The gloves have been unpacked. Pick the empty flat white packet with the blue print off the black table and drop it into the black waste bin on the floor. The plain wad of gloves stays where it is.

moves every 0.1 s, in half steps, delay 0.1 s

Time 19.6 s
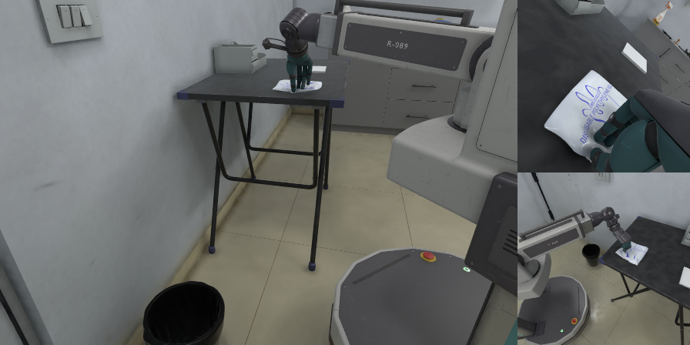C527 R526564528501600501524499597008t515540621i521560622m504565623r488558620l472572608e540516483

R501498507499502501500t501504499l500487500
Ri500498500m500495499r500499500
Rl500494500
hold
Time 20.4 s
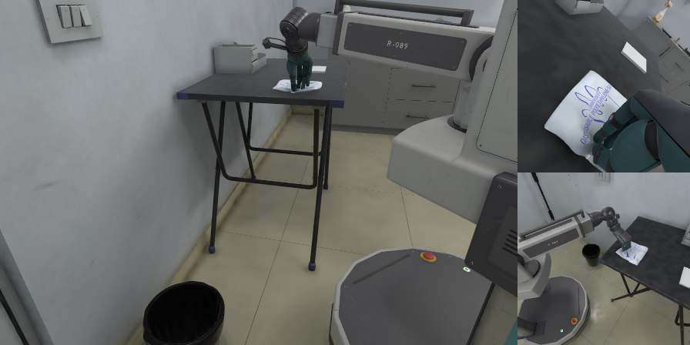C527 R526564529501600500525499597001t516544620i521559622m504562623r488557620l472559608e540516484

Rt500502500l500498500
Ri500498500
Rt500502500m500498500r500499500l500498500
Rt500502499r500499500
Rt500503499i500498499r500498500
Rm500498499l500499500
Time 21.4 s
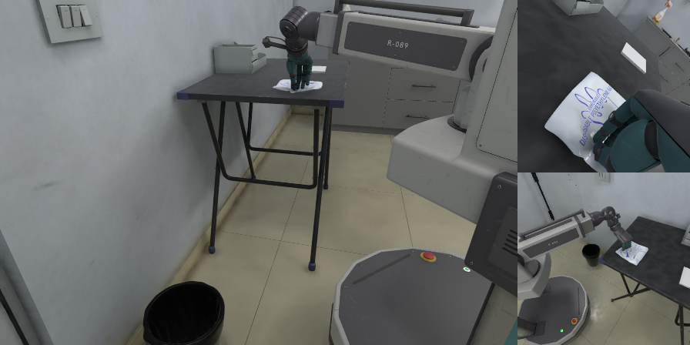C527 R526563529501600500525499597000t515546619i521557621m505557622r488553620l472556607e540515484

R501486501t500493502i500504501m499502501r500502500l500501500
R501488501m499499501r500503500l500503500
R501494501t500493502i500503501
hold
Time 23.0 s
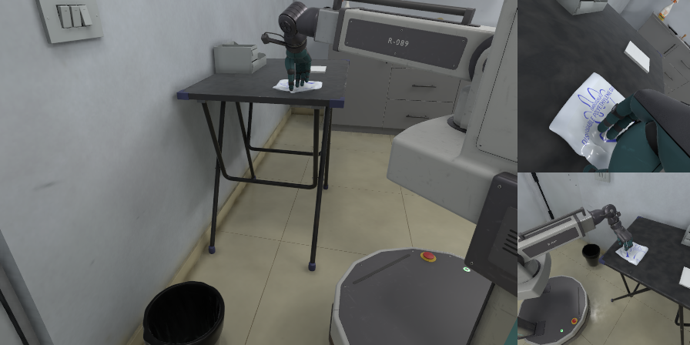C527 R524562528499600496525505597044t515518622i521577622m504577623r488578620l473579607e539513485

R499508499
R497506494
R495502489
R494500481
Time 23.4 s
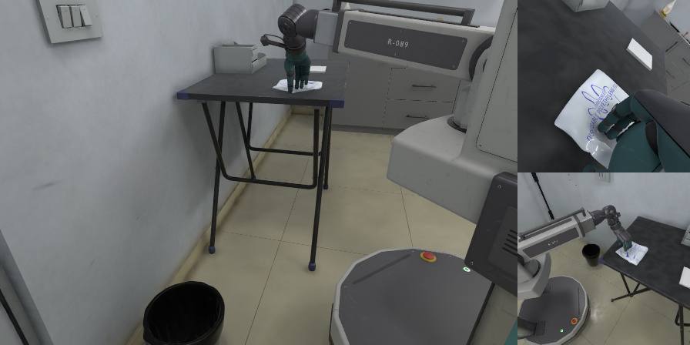C527 R523563527499600495525505597044t515518622i521577622m504577623r488578620l473579607e539514485

R491500473
R488500467
R482500451
R474500437
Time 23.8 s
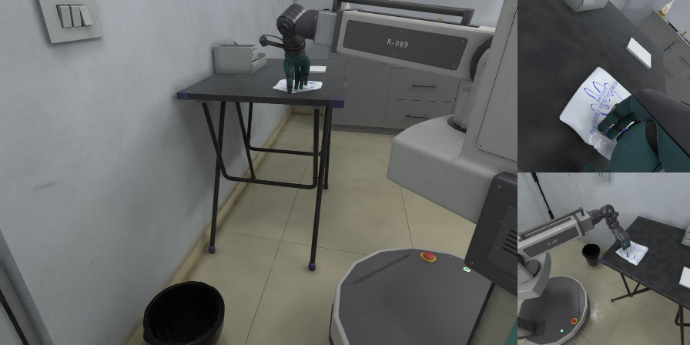C527 R523563524499600496526504596044t515519622i521577622m504578623r488578620l473580607e538514482

R467500421
R458502405
R451502389m500497499
R442502376i499498500
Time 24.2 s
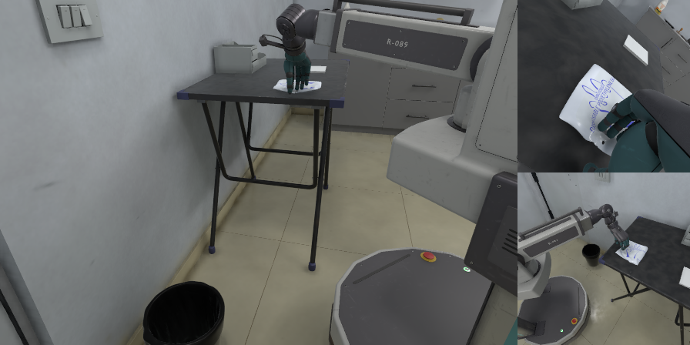C527 R523563522499600496529504596044t516520622i522578623m504579623r488579620l473580607e538514481

R437502368m500496499
R431502362m500495499
R426504359497482500500
R422504367i499498500
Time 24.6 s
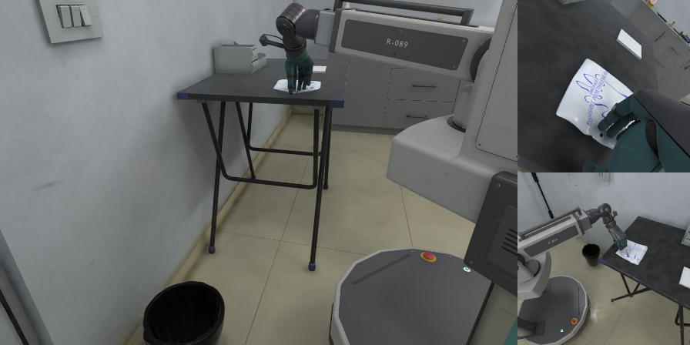C527 R524562516499600496535504594043t516521621i521579623m505579623r488580620l474581607e538513474

R423504400m499497500
Rm500501500
hold
R501504513
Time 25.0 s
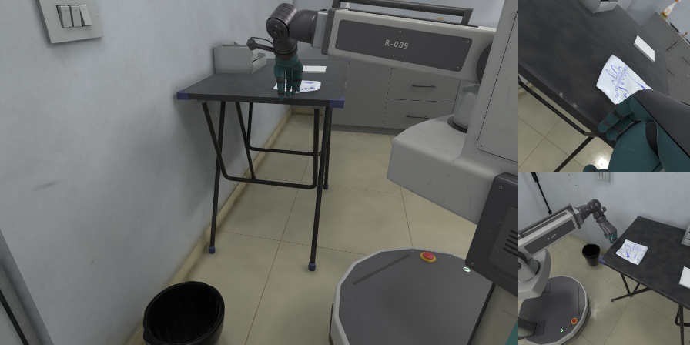C527 R514563502499600495524505597044t515518622i521577623m504576622r488578620l473579607e533514464

R502502511
hold
R500492508499500501500
R504478519496500501500
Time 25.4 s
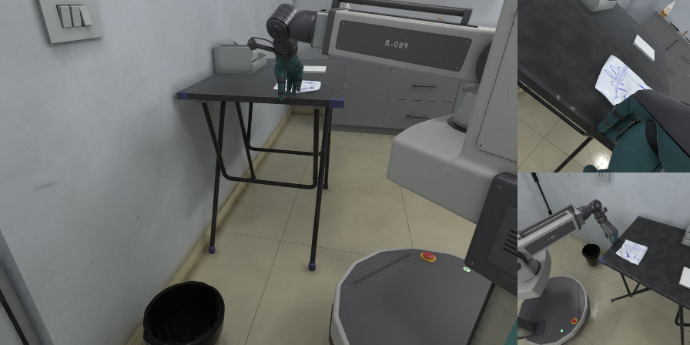C527 R515563503499600495525505597044t515518622i521577623m504577622r488578620l473579607e533514465

R509468536493500504500
R514464556491500505500
R520466571489500505500
R524472584489500505500
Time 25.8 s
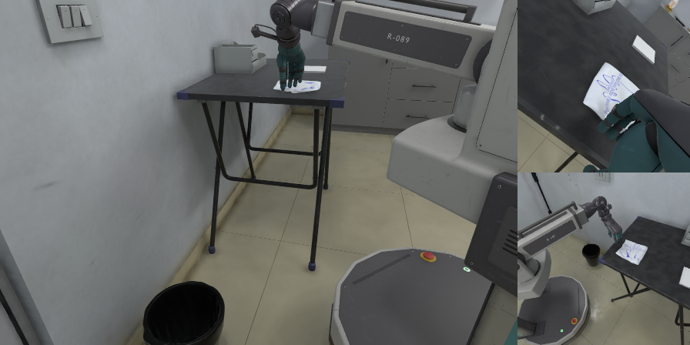C527 R517556511496599489525511596044t515518622i521577623m504577622r488578620l473579607e535508472

R527478593489500505500
R526486596487500507500
R526492596487500507500
R526498596489502505500
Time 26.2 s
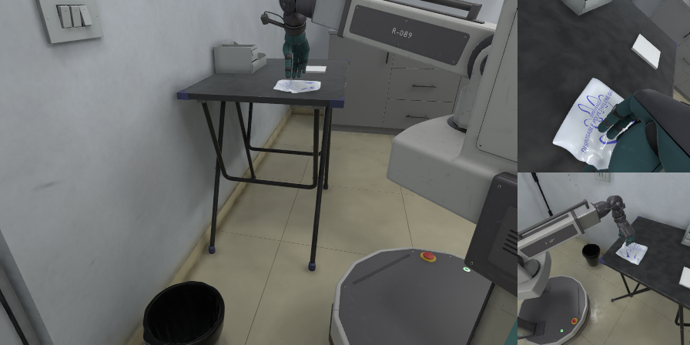C527 R522552530492598480524522595044t515518622i521577623m504577622r488578620l473579607e539502493

R526504596489502505500
R526510596489502505500
R525518589490500507500
R520526574493500504500
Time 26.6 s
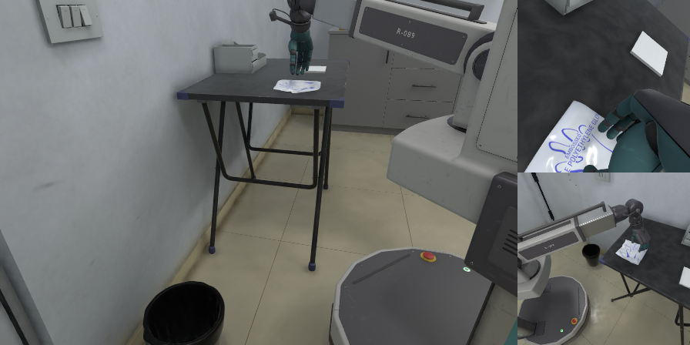C527 R527553550488595471524532592044t515518622i521577623m504577622r488578620l473579607e544501515

R516530556497500503500
R510528534
R505524517
hold
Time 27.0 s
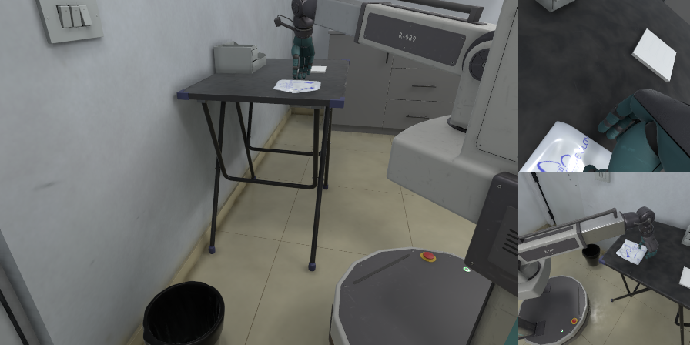C527 R530559560486594468523535591044t515518622i521577623m504577622r488578620l473579607e547505528

hold
R501500501
R501500501
hold
R499502499499502499500
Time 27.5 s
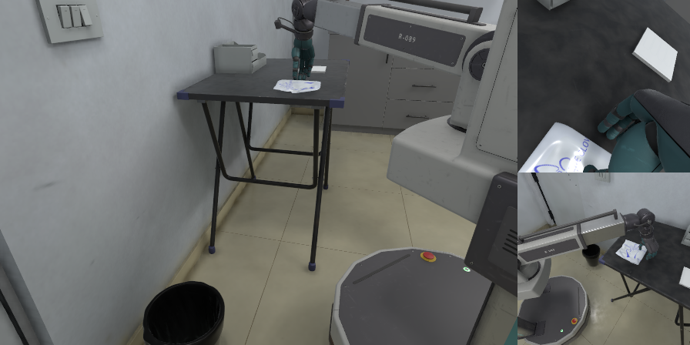C527 R530560560486594469523534591044t515518622i521577623m504577622r488578620l473579607e547507528

R499506496
R499508496
R500506497
R500506500
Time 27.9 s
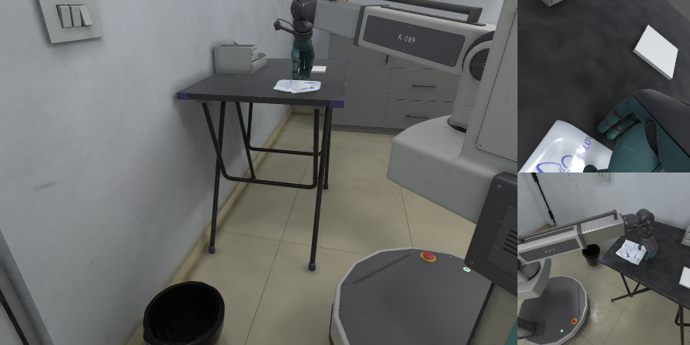C527 R530562560486594468524534591044t515518622i521577623m504577622r488578620l473579607e547507528

R500506500
R501500501
Rm500501501
hold
R500500500
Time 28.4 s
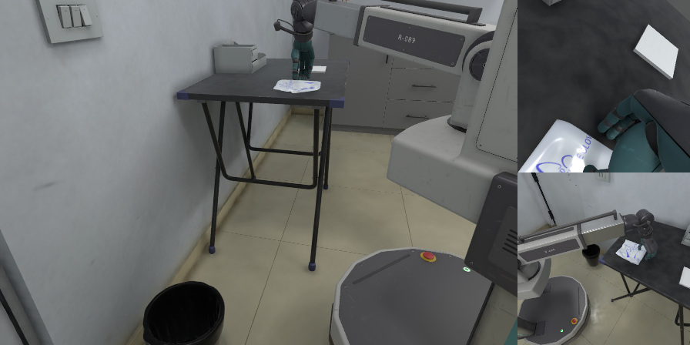C527 R530562559486594468524534591044t515518622i521577623m504577623r488578620l473579607e547508528

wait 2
R499500496
R496500490m499501500
R495500483
R494500479
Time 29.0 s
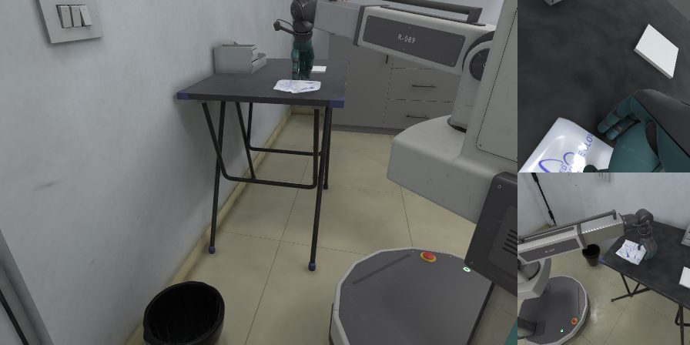C527 R529562558486594468524534591044t515518622i521577623m504577623r488578620l473579607e546508526

R491500473
R491500467
R487500457m500499500
R485500451
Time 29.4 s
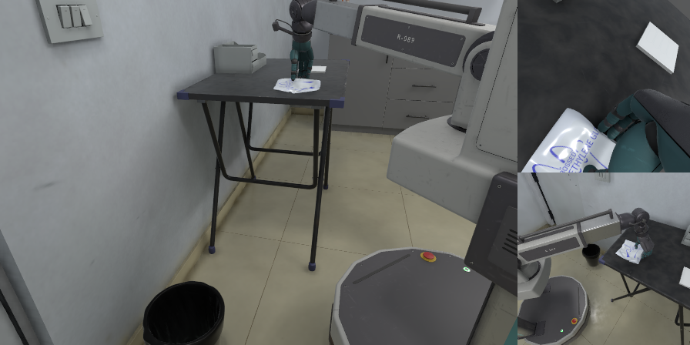C527 R528562553486594469524534591045t515518622i521577623m503578623r488579620l473580607e545508521

R481500441499498501500m501498500
R477500431r500498500
R474500428
R474500428m500497500r500496499
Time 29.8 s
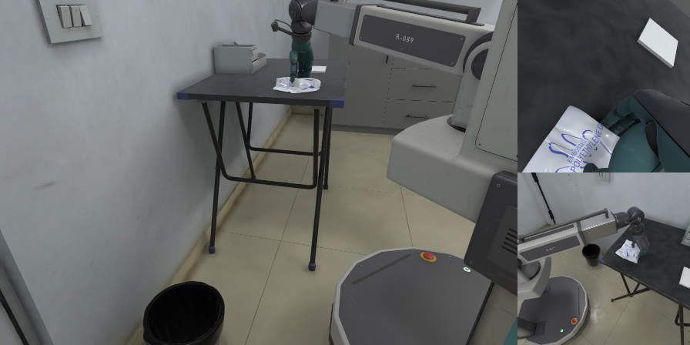C527 R527561547485594469525534591044t515520621i521579623m504579623r488581620l473580607e545507515

R471500425m500496500r500495499
R469500423i500497500r499494499
R467500421m500495500r499493499l499498500
R467500418i500496500r499492499l499497501
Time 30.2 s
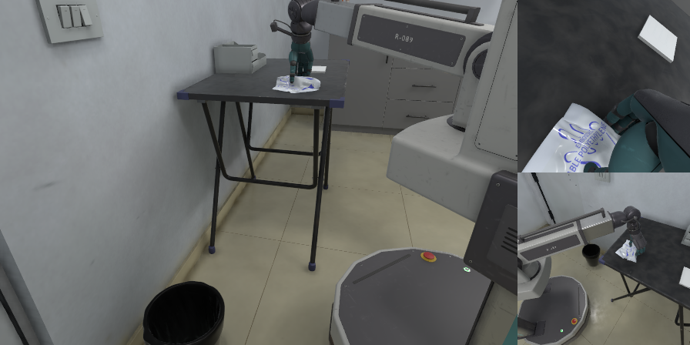C527 R526561544485594469526534590044t515521621i521580623m504579623r488581619l473581607e544507512

R466500420i500495501m500494500
Ri500494501r499491499
Rl499496501
Ri500493501m500493500r499490499
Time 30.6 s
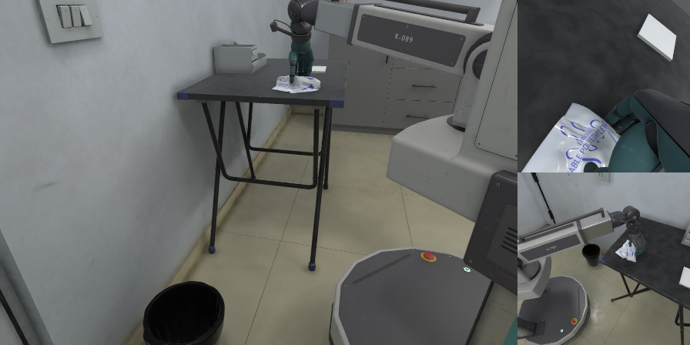C527 R526561544485594469527534590044t515521621i521580623m504579623r488580619l473581607e544507512

R499496496500500500500
Ri500492501m500492500r500489499l499495501
hold
Ri500495500m500491499r500488499l499497501
Ri500496500l500498500
Rt500499501i500498500m500494500r500493500
R500496500t500503501i500495500m500493500l500495501
R501494504m500494500r500495500
R501492507
R501492510
R502492511i500495500r500495500l500495501
R502492514t499498500i500499500l500499500
Ri499500500m500494499r500499500
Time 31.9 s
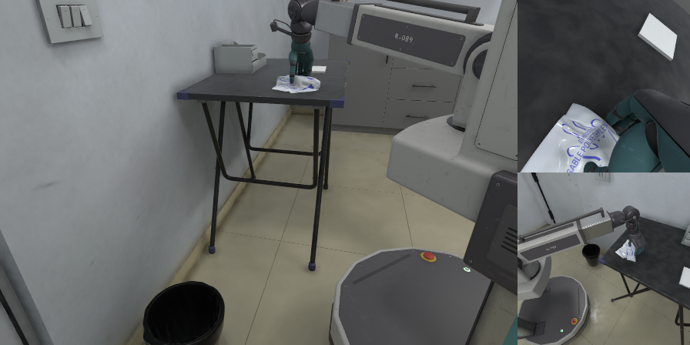C527 R526561543485594469526534590042t516521622i521579623m504577623r487579619l473579607e545507512

R502492514i500501500m500494499
Ri500501500m500494500r500501500l500501500
Rt500499500m500495500
Rm500495500
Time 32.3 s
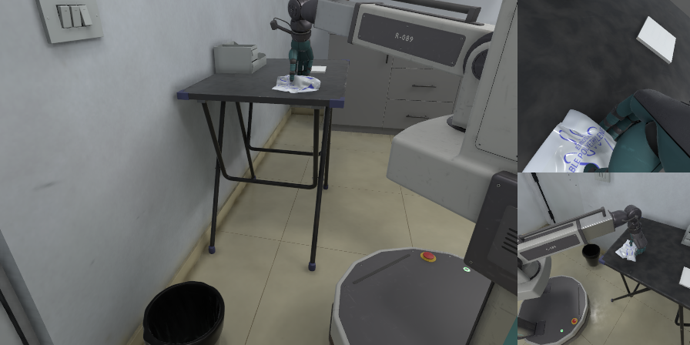C527 R526560546485594469527534590041t515519622i521579623m504572623r487577619l473579607e544506514

Rm500494500
Rm500494500
hold
Rm500494500
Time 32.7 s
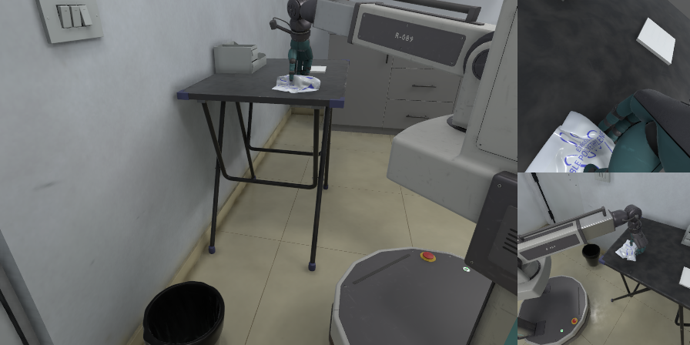C527 R526560546485594470527534590040t515519622i521579623m504568623r487578619l473580607e544506514

hold
Rm500494499
Rm500493499
hold
Rm500493499
R509500497
R511500495
Rm500493499
hold
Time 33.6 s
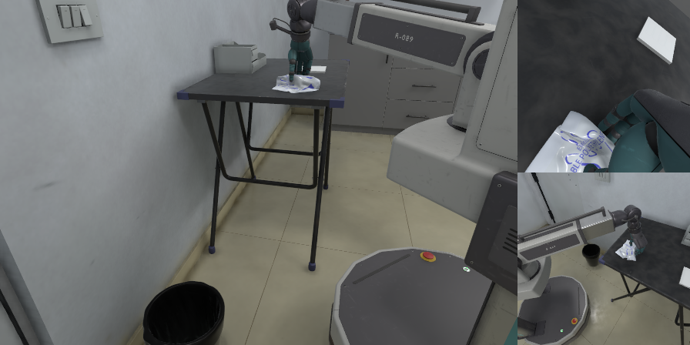C527 R526560545485594469526534590038t515519622i521579623m504565624r487578619l473580607e544507514

hold
Rm500493499
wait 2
Rm500493499
Rt500501500m500498499
Rt500506499i500497500m500497499r500499500
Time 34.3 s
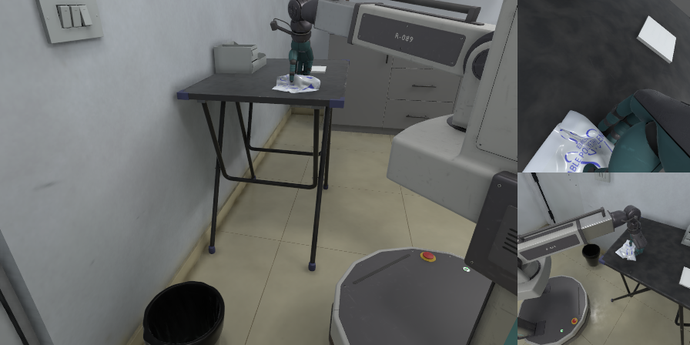C527 R526560545485594469526534590037t516519622i521579623m504563624r488578619l473580607e545507513

Rt499502500i500498500m500496499r500498500l499498500
Rt499505500i500495500m500493499r500495500l499495501
hold
Ri500495500
Rr500495500
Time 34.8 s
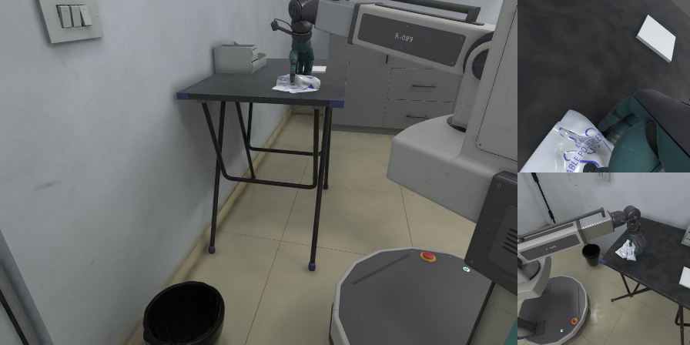C527 R527561545485594469527534590035t516521622i521578623m504562624r488577619l473579607e545507513

R503496500i500495500r500495500l499495501
Rt499500500r500495500
Ri500495500r500495500l500495501
Rt499499500
Ri500494500r500495500
Rl500495501
Rr500495500
hold
Ri499494500r500495500l500495500
Rr500495500
Ri499493500r500495500l500495500
Rr500495500l500495500
Ri500493500r500495500l499493500
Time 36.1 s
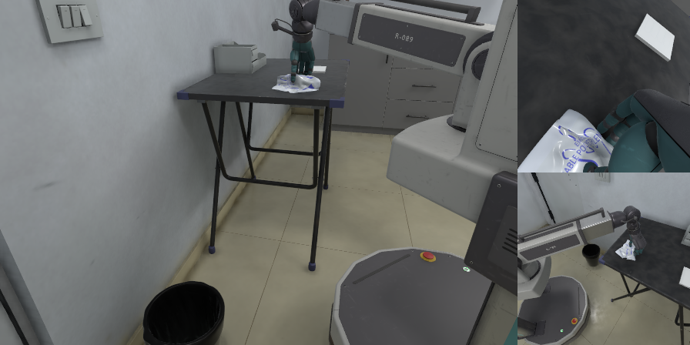C527 R528561545485594469527534590031t516520622i521574623m504559623r488573620l473573608e546507513

Ri500492500r500494500l499493500
Ri500492500l499493500
Ri500491500r500494500
Ri500490499l500493500
Ri500489499r500494500
Rr500494500l500494500
Ri500491499r500494500l500494500
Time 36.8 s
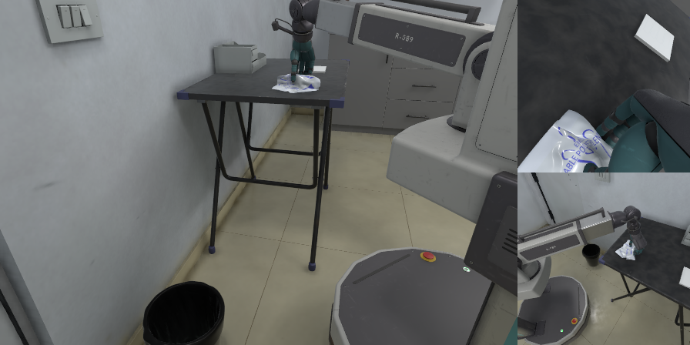C527 R528560545485594469527534590028t515520622i521569623m504557623r488570620l473568608e546507513

Ri500491499r500493500l500494500
Rr500493499
Ri500493499r500493499l500495500
Rr500493499l500495500
